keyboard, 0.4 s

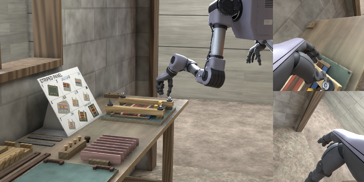R 774 360 2707, 0 100 0, -38 0 93, 96, tips 15 -12 123, 26 105 124, 5 106 125, -16 106 122, -40 102 103. L 168 492 2342, 0 100 0, 69 0 -72, 34, tips 16 -25 124, 23 -74 125, 5 -74 125, -11 -40 66, -27 -37 59. Base. Camera 597, 0 20 98, 100 -1 0

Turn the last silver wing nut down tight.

L> d16 r7 s34 z4 thumb -2 3 0
